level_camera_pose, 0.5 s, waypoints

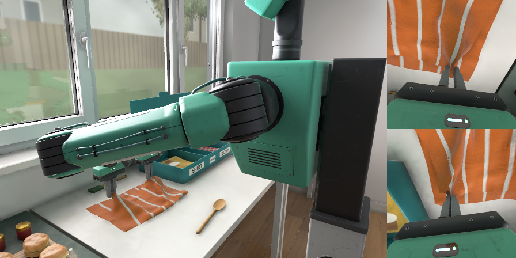R -200 486 1086, 0 100 0, -57 0 -82, 2. L -321 487 928, 0 100 1, -58 1 -82, 12. Base. Camera 543, 0 24 97, 100 0 0
R450621521500600500443500418002 L420622482500600501442501418012 B500500500

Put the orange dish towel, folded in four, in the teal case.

R445627524500600500443500418000 L415627485500600501442501418007
